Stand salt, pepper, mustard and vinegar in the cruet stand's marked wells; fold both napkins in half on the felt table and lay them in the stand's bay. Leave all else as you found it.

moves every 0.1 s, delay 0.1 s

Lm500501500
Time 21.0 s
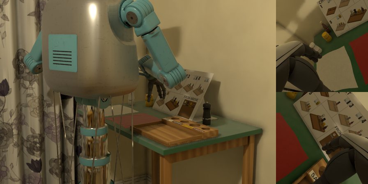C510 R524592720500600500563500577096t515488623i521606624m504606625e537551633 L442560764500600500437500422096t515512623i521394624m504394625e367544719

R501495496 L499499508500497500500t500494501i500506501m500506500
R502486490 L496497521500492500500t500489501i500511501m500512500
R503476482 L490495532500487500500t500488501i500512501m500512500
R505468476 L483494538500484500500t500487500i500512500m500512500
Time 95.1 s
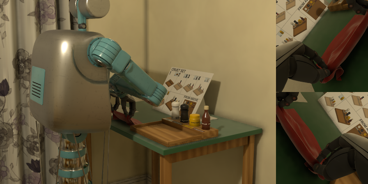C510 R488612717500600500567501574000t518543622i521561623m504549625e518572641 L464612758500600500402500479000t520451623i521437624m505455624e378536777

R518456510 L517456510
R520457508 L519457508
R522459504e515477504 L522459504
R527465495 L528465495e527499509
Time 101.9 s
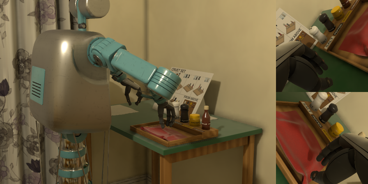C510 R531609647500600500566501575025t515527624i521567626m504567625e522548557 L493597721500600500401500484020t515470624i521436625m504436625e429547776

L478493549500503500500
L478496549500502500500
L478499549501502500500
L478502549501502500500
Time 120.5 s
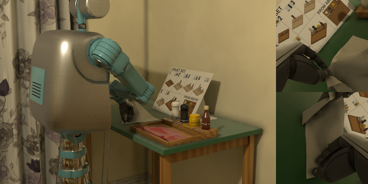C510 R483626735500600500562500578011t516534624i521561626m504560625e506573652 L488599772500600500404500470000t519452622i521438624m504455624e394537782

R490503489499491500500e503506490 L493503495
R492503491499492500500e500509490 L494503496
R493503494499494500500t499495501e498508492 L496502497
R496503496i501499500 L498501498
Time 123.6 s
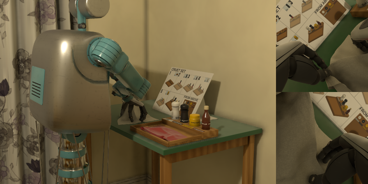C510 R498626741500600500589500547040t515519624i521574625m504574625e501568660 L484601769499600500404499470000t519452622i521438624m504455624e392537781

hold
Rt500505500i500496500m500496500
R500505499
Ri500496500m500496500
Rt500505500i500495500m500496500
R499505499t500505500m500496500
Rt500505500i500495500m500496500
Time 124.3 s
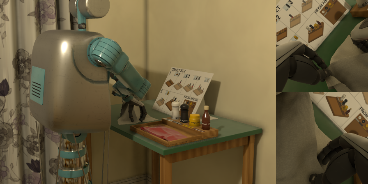C510 R498626741500600500588500547035t515521624i521573625m504569625e501568660 L484601769499600500404499470000t519452622i521438624m504455624e392537781

Rt500505500i500494500m500496501
Rt501506500i500494500m500496501
Rt501506500i500493500m500495500
Rt500506499i500492499m500494499
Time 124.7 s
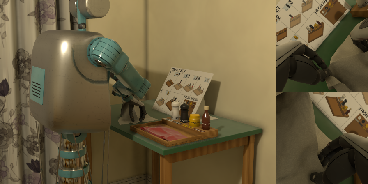C510 R498626741500600500589500547028t515525625i521571626m504565626e501568660 L484601769500600500404499470000t519452622i521438624m504455624e392537781

Rt500506500i500491499m500494500
Ri500495499m500495500
Rt500504500m500495500
Rt500505500m500494500
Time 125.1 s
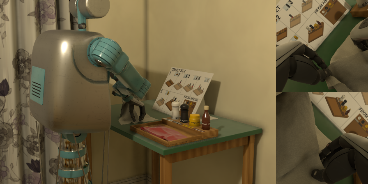C510 R499626741500600501589500546016t515531625i521568626m504558626e501568660 L484601769499600500404499470000t519452622i521438624m504455624e392537781

Rt500505500m500495500
Rt500506500m500495500
Rt500506500m500494500
Rt501504498i500497499m500498499
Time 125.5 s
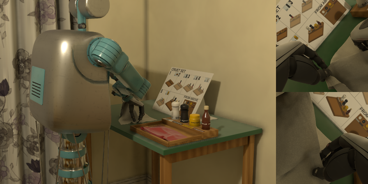C510 R498626741499600500588501547009t514535625i521566626m504552626e501568660 L484601769500600500404500470000t519452622i521438624m504455624e391537781

Rt501511496i500493498m500496498
Rt502518494i500489497m501494497
Rt502519494i500490498
hold
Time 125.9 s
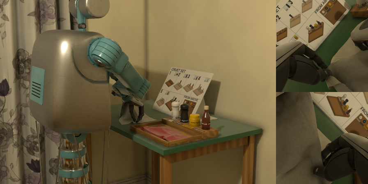C510 R498626741499600500588501547000t515539624i521559624m504549625e500568660 L484601769500600500404500470000t519452622i521438624m504455624e391537781

hold
hold
Rm500494497
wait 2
R502492499 L504498503500501500500
R505480499 L507495505
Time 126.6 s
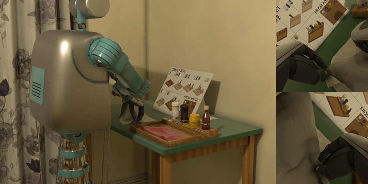C510 R498626741499600500588501547000t515541624i521556624m504550625e500568660 L484601769500600500404500470000t519452622i521438624m504455624e391537781

R511470499500496500500 L511492507500502500500
R517467498500493500500e528483495 L512490509
R523467498500491500500e534476493 L514489510500502500500
R526468497500490500500e533476491 L515489510
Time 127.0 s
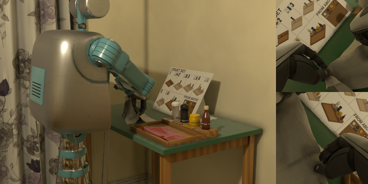C510 R502615740499600500586501551000t516542624i521556624m504550625e508564659 L488598772499600500404499473000t519452622i521438624m504455624e394537782

R526468497500490500500e531473489 L515488510500502500500
R526468497500490500500m500493497e529471489 L514488510
R526469498500490500500e526472488 L512490509500501499500
R524471498500491500500i499496498e521478488 L510493508500501499500
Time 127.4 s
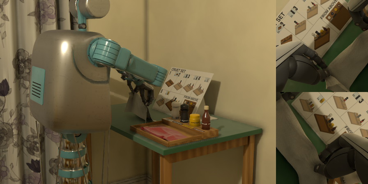C510 R513601739500600500578500563000t516542624i521556624m504550626e521552654 L494593776499600500403499475000t519452622i521438624m504455624e399536782

R518478498500493500500 L508495505
R512486498500495500500t501513495 L505497503501501500500
R507493499 L502498503
hold
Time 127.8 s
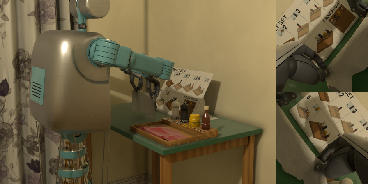C510 R521592738500600500570500571000t516544623i521558624m503549626e528545650 L498590778500600500403500477000t519451622i521437624m504455624e402536783

hold
hold
hold
R497515497 L495514499
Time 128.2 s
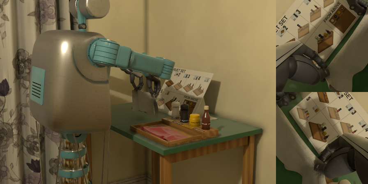C510 R522591738500600500569500572000t517544623i521558624m503549626e528545650 L498590779500600500403500477000t519451622i521437624m504456624e402536783

R492528495500500500500 L491527496
R484531490500499500500 L482530491
R476527485 L474526486500500500500
R470524481499499500500e497514494 L469523482
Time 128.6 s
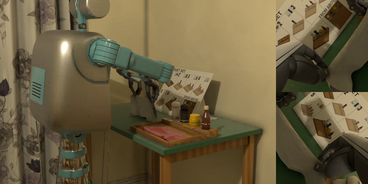C510 R518599736500600500569500573000t517544623i521558624m503549626e527550649 L495598777500600500403500477000t519451622i521437624m504456624e399538782

R468522481e496513495 L468522481
R469522481e495516495 L468523482
R469524481500499500500e494518495 L468524482
R470524482e493517496 L468524482
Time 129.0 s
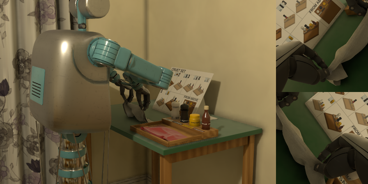C510 R505608729500600500568500573000t517544623i521558624m503549626e525557647 L482608769500600500403500477000t519451622i521437624m504456624e390539781

R470523482500499500500e491517496 L468523482500501500500
R470523482e490517497 L469523482
R471522482500499500500 L470523482
R477518486 L476518486
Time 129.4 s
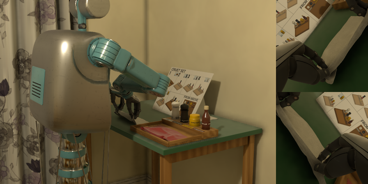C510 R492618721500600500567500574000t517544623i521558624m503549626e522564645 L469617761501600500402501478000t519451622i521437624m504456624e382539778

R484512490500499501500 L483513490
R492506495 L491507495
L496503498
L499500500
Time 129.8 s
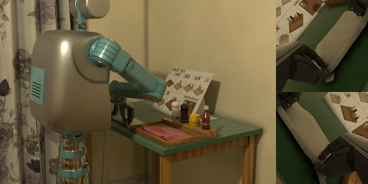C510 R485624717499600500566500575000t516544623i521558624m503549626e519568644 L461623757501600500402501478000t519451622i521437624m504456624e379539777

hold
R501498500 L501498501
R505488502 L505488503
R510477505 L509476506
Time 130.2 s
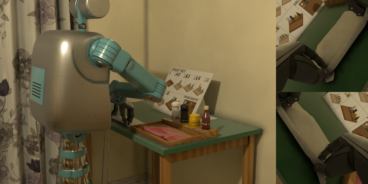C510 R485623717499600500566500575000t517544623i521558624m503549626e519568644 L462622757500600500402500478000t519451622i521437624m504456624e379539777

R514466508e511480506 L513466509
R517459510 L516459510
R518456511 L517456511
R518456510 L518456510
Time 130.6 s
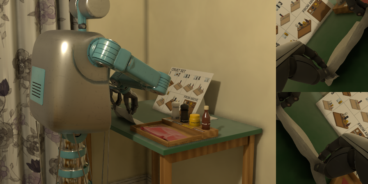C510 R491608721499600500566500575000t517544623i521558624m503549626e523561646 L468607761500600500402500478000t519451622i521437624m504456624e378535778

R519456507e511475503 L520457508
R522458503e513474499 L522459504
R528465494 L527465495
R533473484 L532472484e537504510
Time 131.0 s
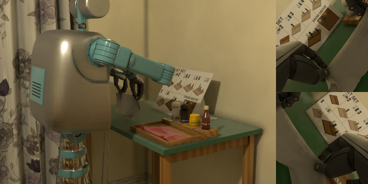C510 R500590723499600500566500575000t517544623i521558624m503549626e528551647 L476589763500600500402500478000t519451622i521437624m504456624e382532779

R535481475 L535480475
R535487469 L535487470500500500500
R535491467 L535492468
R535493467 L535493468
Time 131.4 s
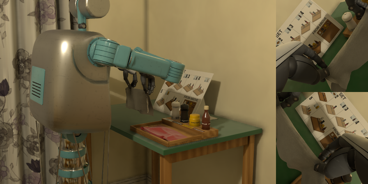C510 R514582712499600501566500575000t517544623i521558624m503549626e537546634 L491582752500600500402500478000t519451622i521437624m504456624e400535783

R535495467e514492456 L535495468e554506495
R535496466499500500500 L535496467e554504491
R536497466 L536497467e552504487
R536499466 L536499467e550504483
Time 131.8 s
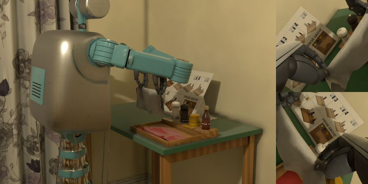C510 R529580697499600500566501575000t517544623i521558624m503549626e543544615 L506579738500600500402500478000t519451622i521437624m504456624e423539780

R535501466 L535502467
R535503466 L535504468
R535504467 L535505468
R535505467 L535505468
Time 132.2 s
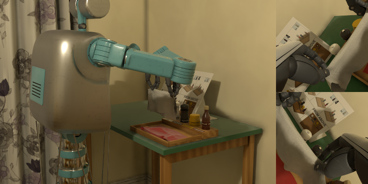C510 R544580683499600500566501575000t517544623i521558624m503549626e543542595 L521580723500600500402500478000t519451622i521437624m504456624e444541772

R535505467 L535506468
R533506469 L533506470e532500471
R526505475 L526506477e524498477
R518503483 L518504485
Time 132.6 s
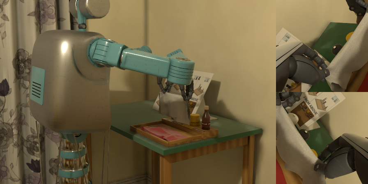C510 R558583669499600500566501575000t517544623i521558624m503549626e539540579 L535582710500600500402500478000t519451622i521437624m504456624e459542759

R509501492 L509503493
R503500497
hold
hold
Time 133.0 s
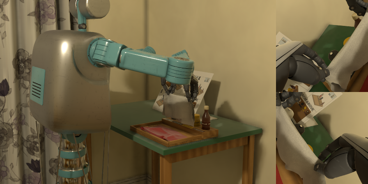C510 R561583666499600500566501575000t517544623i521558624m503549626e537539575 L538583706500600500402500478000t519451622i521437624m504456624e464542754

hold
hold
hold
hold
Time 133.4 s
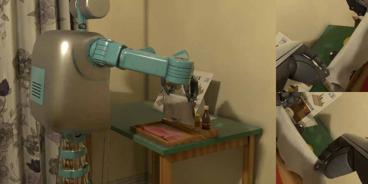C510 R561583666499600500566501575000t517544623i521558624m503549626e537539575 L538583706500600500402500478000t519451622i521437624m504456624e464542754

hold
hold
R502514502 L501514503
R502527502e499507502 L502527503
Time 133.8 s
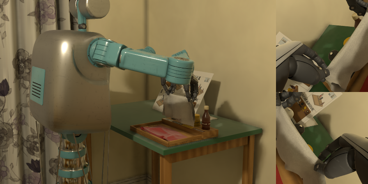C510 R562584666499600500566500575000t517544623i521558624m503549626e537539575 L539583706500600500402500478000t519451622i521437624m504456624e464542754

R495533498 L495534499
R485532491 L485532493
R476528485 L475529487
R472524483 L471524484
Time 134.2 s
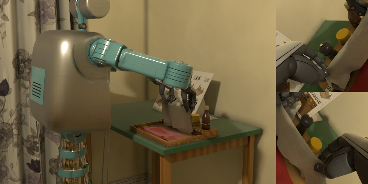C510 R558597664499600500566501575000t517544623i521558624m503549626e536543574 L535596705500600500402500478000t519451622i521437624m504456624e461548754

R471524482 L470524483
R471525482 L470525483e492515499
R471525482 L471525483
R471525482500500500500 L472525483
